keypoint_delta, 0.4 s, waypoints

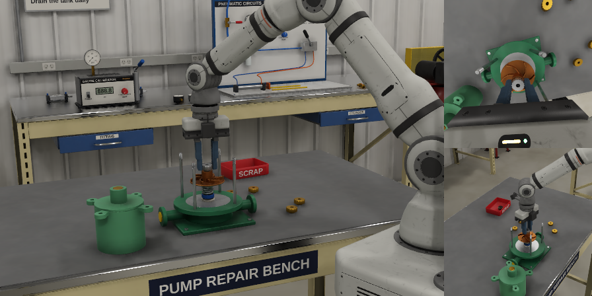R -46 398 1518, 1 100 0, 98 -1 20, 26. Camera 544, -1 23 97, 100 2 0

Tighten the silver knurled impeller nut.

R500500500513500528483500472
